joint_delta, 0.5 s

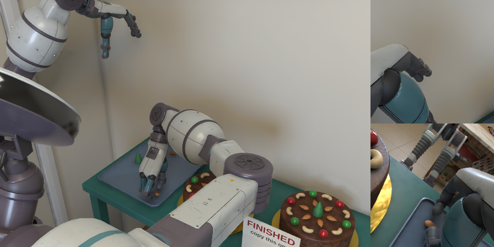R joints 110 7 -91 73 117 -104 -116, 636 121 863, -5 0 -100, -99 -9 5, 10, tips 24 36 134, 26 80 135, 9 54 93. L joints 103 47 -27 101 56 -98 22, 790 345 1289, 22 -1 -98, -97 12 -22, 119, tips 22 14 152, 30 -130 154, 6 -130 154. Torso joints 405. Camera -131 -520 1726, 71 48 -52, 55 -84 -2

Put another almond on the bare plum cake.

R494500499498494503496498t500503500i500498500m500500500
